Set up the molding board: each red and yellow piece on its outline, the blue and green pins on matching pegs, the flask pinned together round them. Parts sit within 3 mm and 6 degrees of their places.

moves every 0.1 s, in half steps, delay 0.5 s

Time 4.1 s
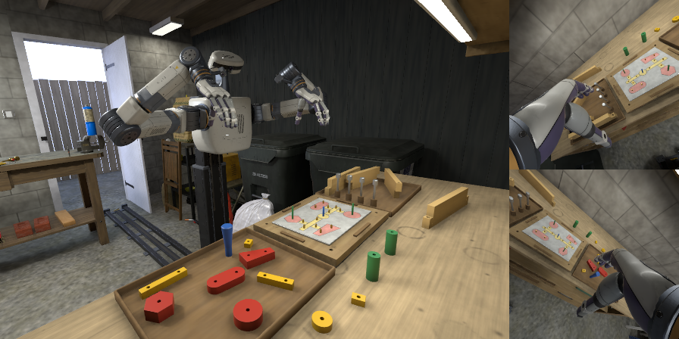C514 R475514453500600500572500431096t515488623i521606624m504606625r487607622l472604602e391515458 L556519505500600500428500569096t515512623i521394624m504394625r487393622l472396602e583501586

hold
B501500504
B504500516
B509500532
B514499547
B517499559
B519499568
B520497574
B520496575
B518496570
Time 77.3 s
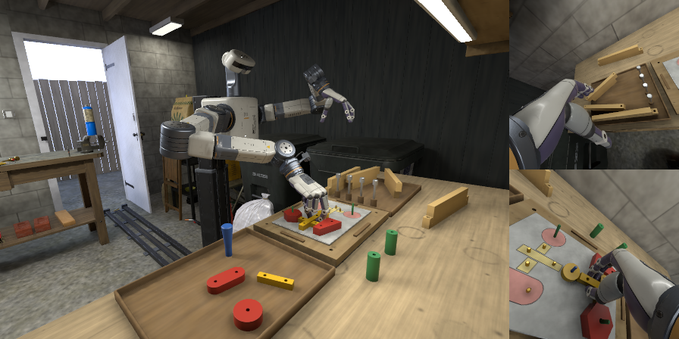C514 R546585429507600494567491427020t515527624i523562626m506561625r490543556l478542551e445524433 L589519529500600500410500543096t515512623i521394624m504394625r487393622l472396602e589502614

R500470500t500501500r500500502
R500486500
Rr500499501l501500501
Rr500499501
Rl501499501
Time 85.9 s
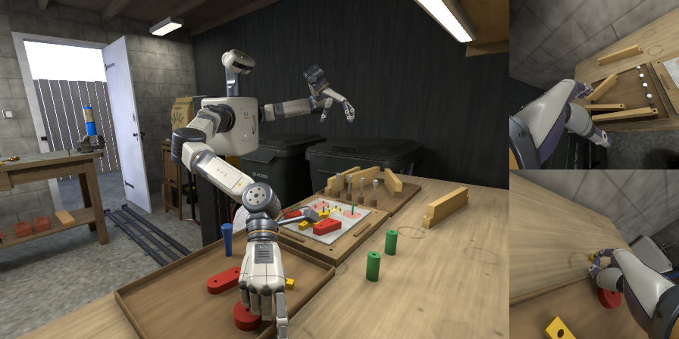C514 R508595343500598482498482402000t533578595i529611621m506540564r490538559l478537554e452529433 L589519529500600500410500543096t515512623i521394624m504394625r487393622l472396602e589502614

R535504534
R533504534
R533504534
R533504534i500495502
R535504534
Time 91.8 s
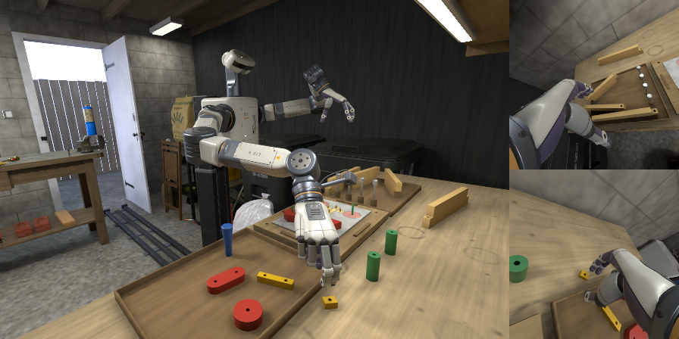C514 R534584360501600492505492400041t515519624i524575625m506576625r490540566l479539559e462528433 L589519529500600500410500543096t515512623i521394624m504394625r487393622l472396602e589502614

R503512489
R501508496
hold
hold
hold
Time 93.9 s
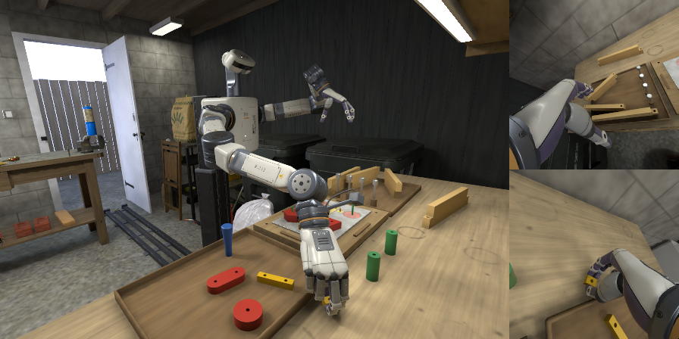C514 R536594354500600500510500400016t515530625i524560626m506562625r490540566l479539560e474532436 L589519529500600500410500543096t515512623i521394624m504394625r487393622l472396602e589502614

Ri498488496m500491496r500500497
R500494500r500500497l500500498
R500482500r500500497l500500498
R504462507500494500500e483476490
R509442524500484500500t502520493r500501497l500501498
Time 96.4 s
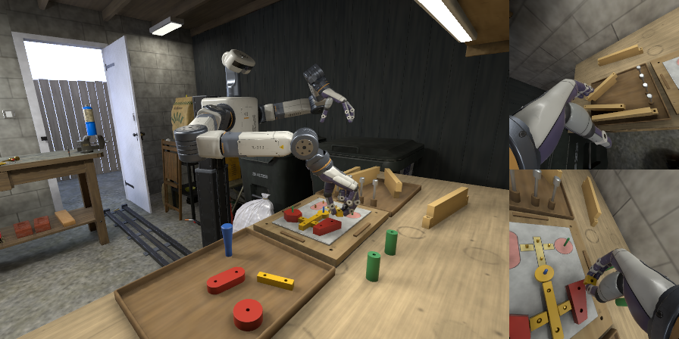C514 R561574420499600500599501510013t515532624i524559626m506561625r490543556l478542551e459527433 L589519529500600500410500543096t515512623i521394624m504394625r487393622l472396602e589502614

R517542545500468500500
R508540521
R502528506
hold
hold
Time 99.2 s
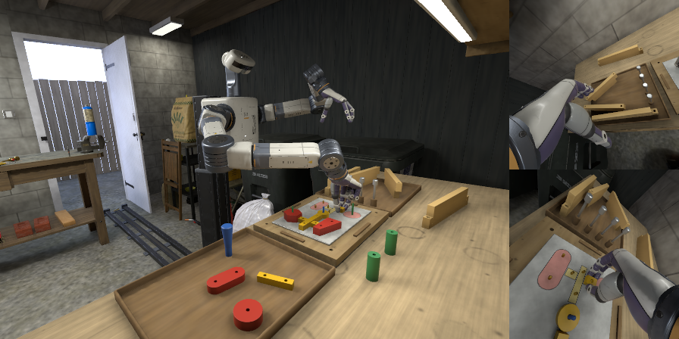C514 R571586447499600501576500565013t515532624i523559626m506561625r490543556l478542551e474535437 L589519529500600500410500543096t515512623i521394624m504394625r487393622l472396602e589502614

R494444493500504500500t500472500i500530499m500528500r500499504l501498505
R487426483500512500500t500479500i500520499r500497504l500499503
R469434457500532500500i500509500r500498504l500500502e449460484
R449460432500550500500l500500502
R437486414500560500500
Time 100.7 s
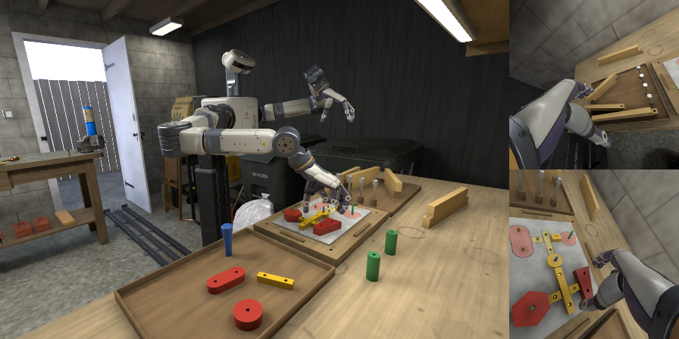C514 R546574413500600501599500488080t515499625i524594626m507594625r490540566l478539559e444523433 L589519529500600500410500543096t515512623i521394624m504394625r487393622l472396602e589502614

R434512411498564501500
R436512410499564502500
R434512411499564502500
R437512412498564501500
R435514413498564501500
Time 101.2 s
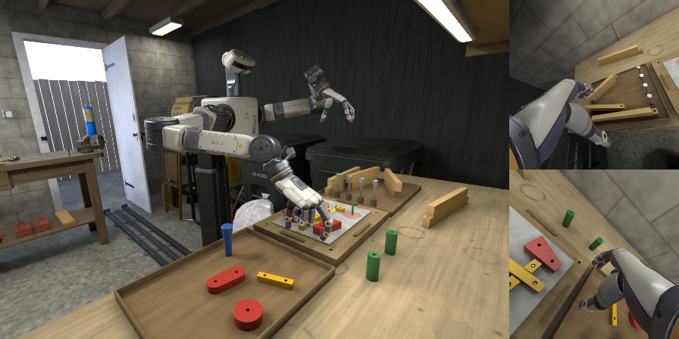C514 R530577391501600501578500437080t515499625i524594626m507594625r490540566l479539559e434519435 L589519529500600500410500543096t515512623i521394624m504394625r487393622l472396602e589502614

R436514410500564500500e533510492
R437512412501562502500e543510492
R442512417499560502500
R448514428499552502500
R465516450498538501500
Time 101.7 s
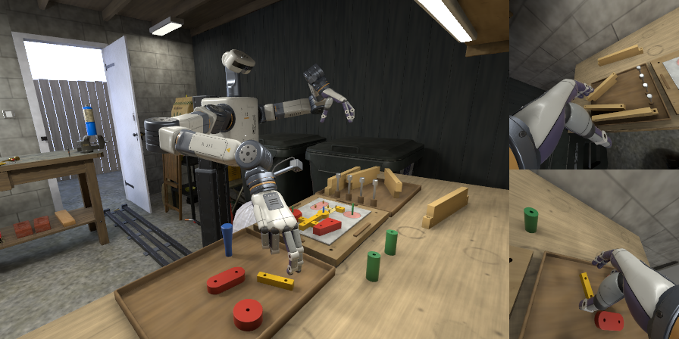C514 R511580366501600500527500404080t515499625i524594626m507594625r490540566l479539559e435521435 L589519529500600500410500543096t515512623i521394624m504394625r487393622l472396602e589502614

R479516471500522500500
hold
R499504496
R502500499498500501500
hold
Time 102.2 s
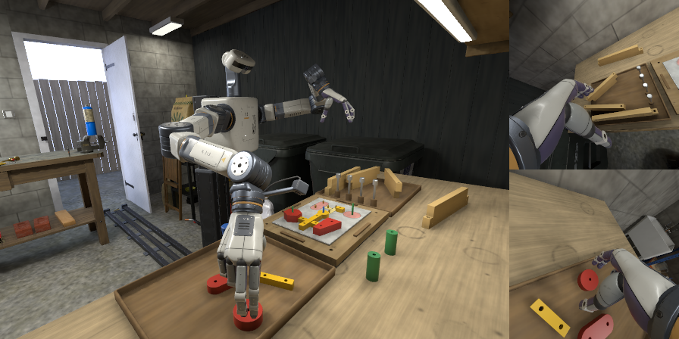C514 R498583347500600500482501402080t515499625i524594626m507594625r490540566l479539559e445524433 L589519529500600500410500543096t515512623i521394624m504394625r487393622l472396602e589502614

hold
hold
R501506502t500504500i500496500m500495500
R501512504
R501524502t500504500i500496500m500495500
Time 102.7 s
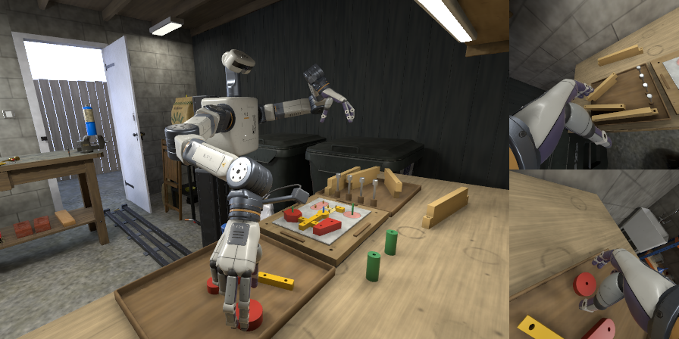C514 R496585345500600500476500403080t515499625i524594626m507594625r490540566l479539559e449525433 L589519529500600500410500543096t515512623i521394624m504394625r487393622l472396602e589502614

R500530500t500504500i500496500m500495500
R500528500t500504500i500496500m500495500
R500520500t500504500i500496500m500495500
Rt500504500i500496500m500495500
Rt500504500i500496500m500495500
Rt500504500i500495500m500495500
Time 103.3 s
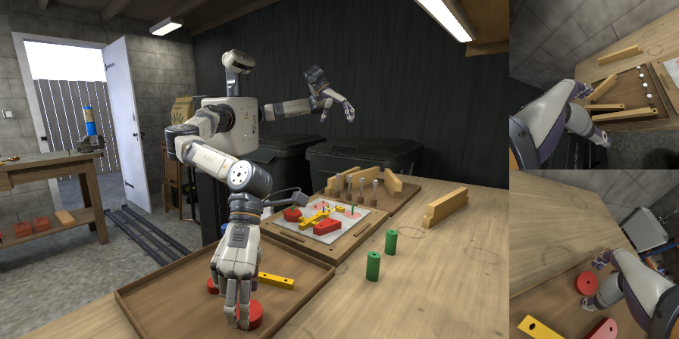C514 R496588345500600500476500403072t515503625i524590626m507590625r490540566l479539559e449526433 L589519529500600500410500543096t515512623i521394624m504394625r487393622l472396602e589502614

Rt500504500i500495500m500495500
Rt500504500i500495500m500495500
Rt500504500i500495500m500495500
Rt500499500i500495500m500501500
Ri500498500
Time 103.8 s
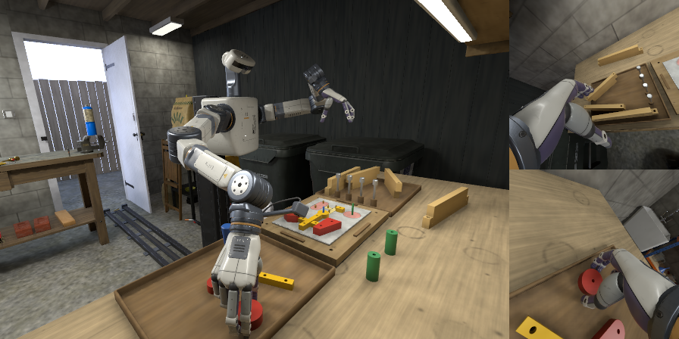C514 R496592345500600500476500403059t515509625i524584626m507581625r490540566l479539559e450528433 L589519529500600500410500543096t515512623i521394624m504394625r487393622l472396602e589502614

Rt500509499i500497499m500496499r500500499l500500499
Rt501519498i499494499m500491498r500500497l501500497
Rt501524496i499490498m499489497
Rr500500497l501501497
Rt502523496i499488498m500488497r500500497
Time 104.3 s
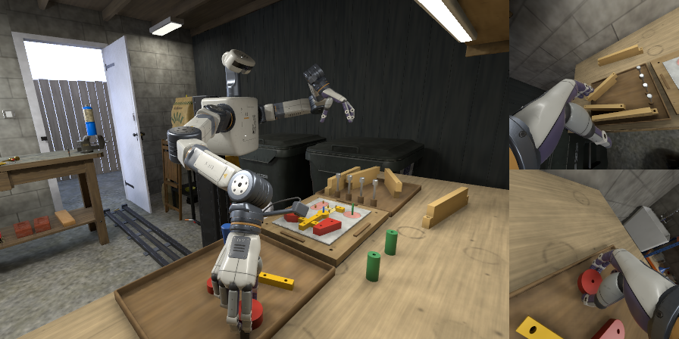C514 R496592345500600500476500403051t515511625i524576626m507577625r490540566l479539559e450528433 L589519529500600500410500543096t515512623i521394624m504394625r487393622l472396602e589502614

R500494500t502522496r500500497l500500498
R500480500r500500497l500500498
R510464512
R528454533500498500500r500501497l500501498
R550458556500496500500
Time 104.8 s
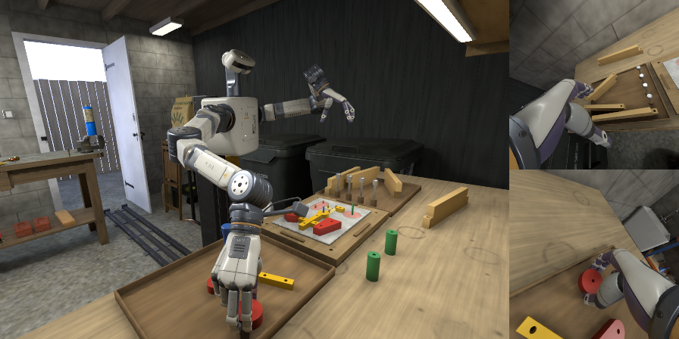C514 R496592345500600500476500403047t515514624i524576625m506576625r490540562l479540556e450528433 L589519529500600500410500543096t515512623i521394624m504394625r487393622l472396602e589502614

R566470575500494500500
R572482583502494499500r499501499l500501499
R575488586502492499500
R575492586502492499500e512498499
R575490584502494499500r500501499e520500498
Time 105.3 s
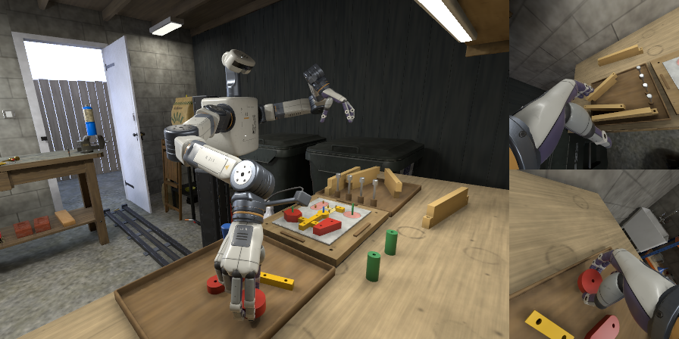C514 R500585350500600500477500403047t515514624i524576625m507576625r490541558l479540553e447525433 L589519529500600500410500543096t515512623i521394624m504394625r487393622l472396602e589502614

R577488586502494499500e530502497
R577490586501494502500
R578490588501492502500
R575490586502492499500
R575488586502494499500
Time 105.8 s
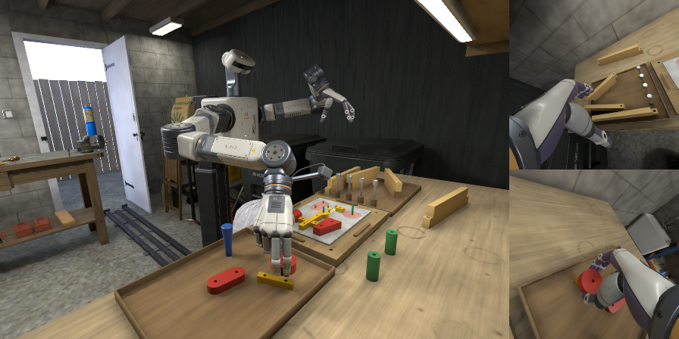C514 R516581368501600500482500402047t515514624i524576625m507576625r490542557l478542552e447524433 L589519529500600500410500543096t515512623i521394624m504394625r487393622l472396602e589502614

R575488584500494500500
R575488584500494500500e562506505
R575490584502494499500e565504508
R577490586502492499500e572506512
R577490586500492500500e573508516
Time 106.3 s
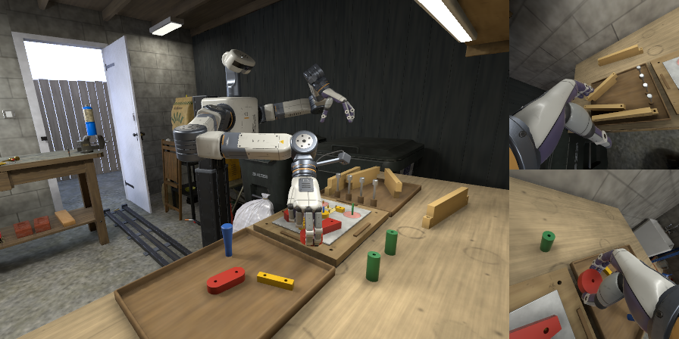C514 R537577393501600500488500401047t515514624i524576625m507576625r490542556l478542551e459527433 L589519529500600500410500543096t515512623i521394624m504394625r487393622l472396602e589502614

R575490584500494500500e575508520
R575488584500494500500e578506525
R572490583502494499500e579504529
R567494578500494500500
R553500562500494500500
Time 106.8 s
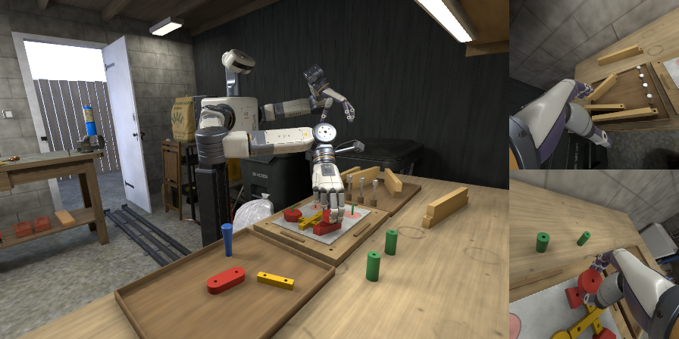C514 R555575412501600501493501400047t515514624i524576625m507576625r490542556l478542551e472529435 L589519529500600500410500543096t515512623i521394624m504394625r487393622l472396602e589501614

R535508540
R515512516
R504508505
hold
hold
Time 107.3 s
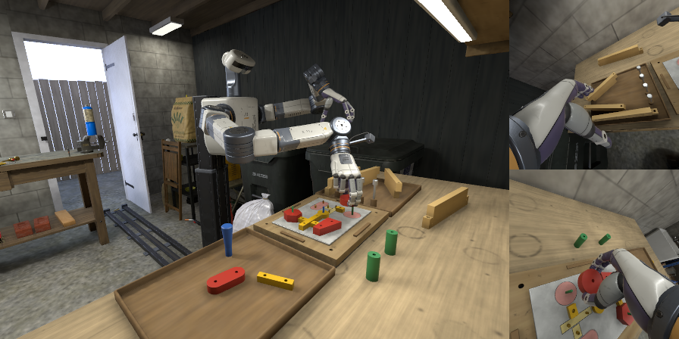C514 R573572433501600501499501400047t515514624i524576625m507576625r490542556l478542551e491530441 L589519529500600500410500543096t515512623i521394624m504394625r487393622l472396602e589502614

hold
R500502500
R498504499
R496508499
R498510501
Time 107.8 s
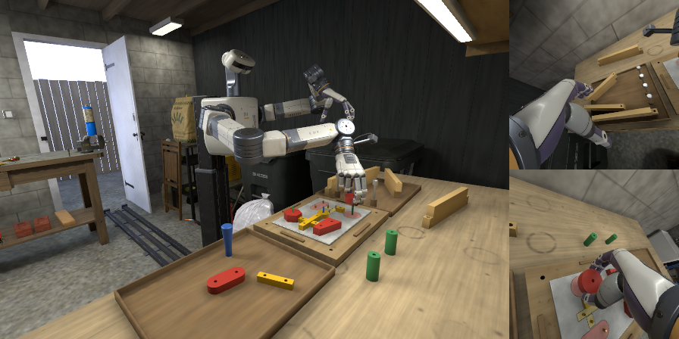C514 R578574439501600501501501400047t515514624i524576625m507576625r490542556l478542551e496531444 L589519529500600500410500543096t515512623i521394624m504394625r487393622l472396602e589502614

R500510500
R500510500
R500510500
R500510500
R500512500
R500512500
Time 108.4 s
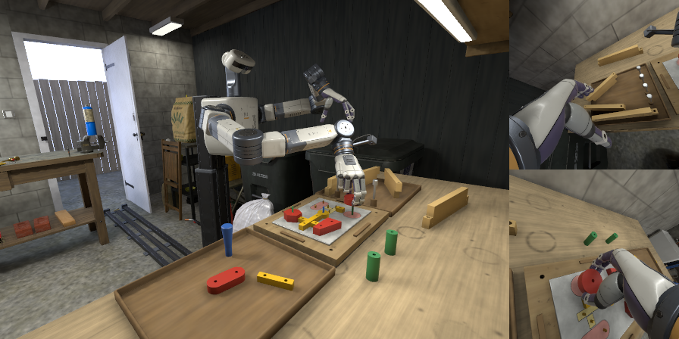C514 R577575439501600501501501400047t515514624i524576625m507576625r490542556l478542551e496532444 L589519529500600500410500543096t515512623i521394624m504394625r487393622l472396602e589502614

R500512500
R500510500
R500510500
R500510500
R500512500
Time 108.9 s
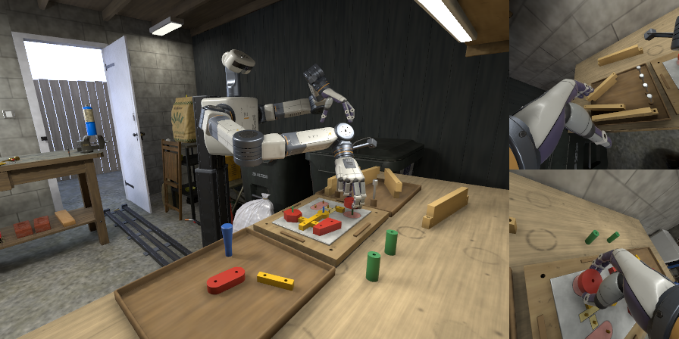C514 R578578439501600501501501400047t515514624i524576625m507576625r490542556l478542551e496533444 L589519529500600500410500543096t515512623i521394624m504394625r487393622l472396602e589502614

R500512500
R500510500
R500510500
R500510500
R498512501
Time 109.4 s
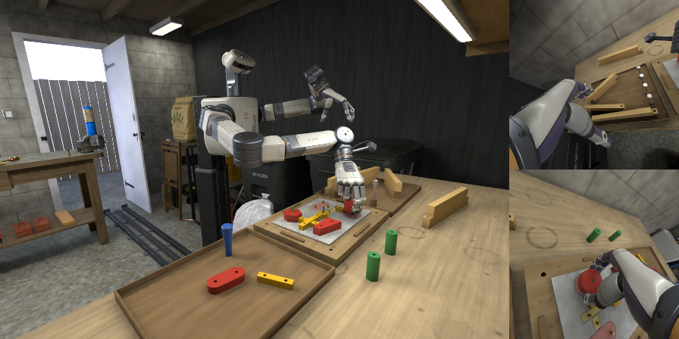C514 R578581439501600501501501400047t515514624i524576625m507576625r490542556l478542551e496535444 L589519529500600500410500543096t515512623i521394624m504394625r487393622l472396602e589502614

R500512500
R500512500
R500508500
hold
hold
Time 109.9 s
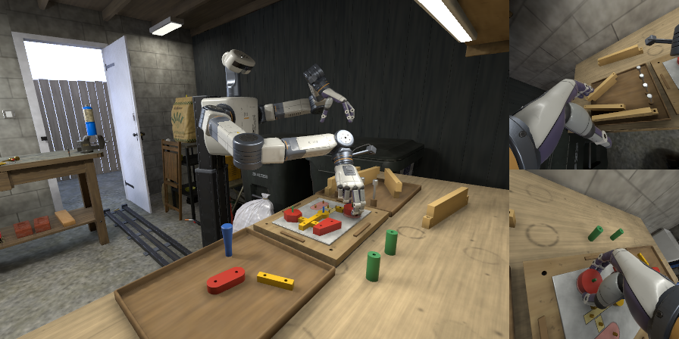C514 R578584439501600501501501400047t515514624i524576625m507576625r490542556l478542551e496536445 L589519529500600500410500543096t515512623i521394624m504394625r487393622l472396602e589502614

hold
Rt501512499i499494499m500494499
R500502500t501500500i500500501m500499500
R500500500t500498500i500502500m500502500
Rt500496500i500504500m500504500
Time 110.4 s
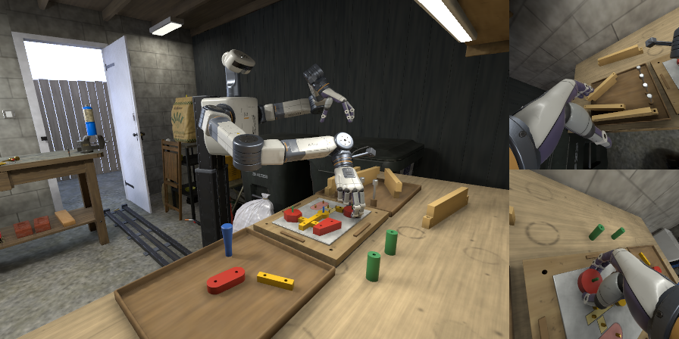C514 R578585439501600500501500400050t516512624i524577626m507576625r490542556l478542551e495537445 L589519529500600500410500543096t515512623i521394624m504394625r487393622l472396602e589502614

R501500502t499492500i500510499m500510500r500499502l500499502
R499498504m500509500r500497503l500499504
R499490504t500498500r500499506l500499503e501488498
R501482502t500501500r500500504l501498503
R500474500t500502500r500500503l501498503
R500476500r500500502l501499504
R500482500r500500502
R500492500r500500502
Rr500500502
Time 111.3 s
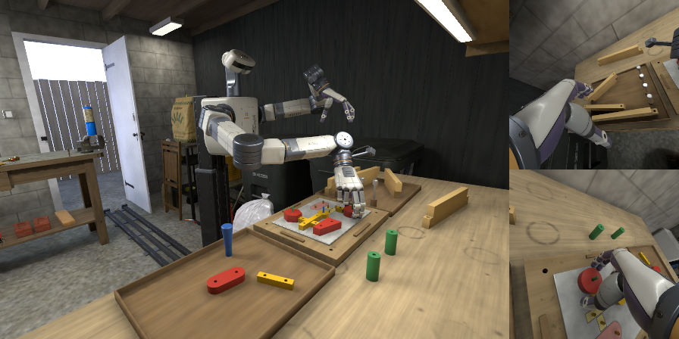C514 R577584439501600501501501400067t515505624i524587625m507587625r490540561l478540555e496536445 L589519529500600500410500543096t515512623i521394624m504394625r487393622l472396602e589502614

hold
hold
Ri499501501m500499500
Rt500496500i498505501m499489498
Rt500489500i495512500m498467481
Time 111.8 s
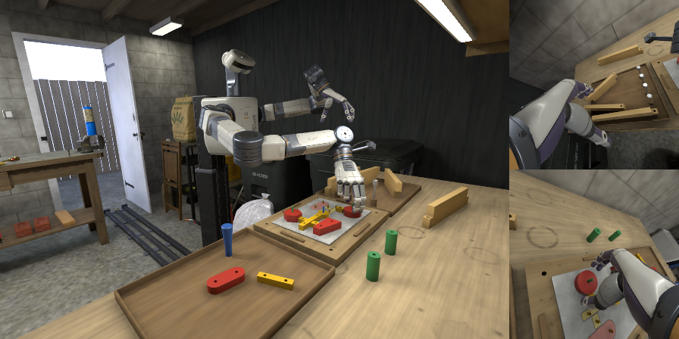C514 R577580439501600501501501400066t515507624i524587625m507587625r490540565l479539559e496534444 L589519529500600500410500543096t515512623i521394624m504394625r487393622l472396602e589502614

Rt500484499i494515498m499462463
Rt500486499i494512498m501473459
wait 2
Ri499500500m500499494
Rm500500496
R500494500t500515502i499488502
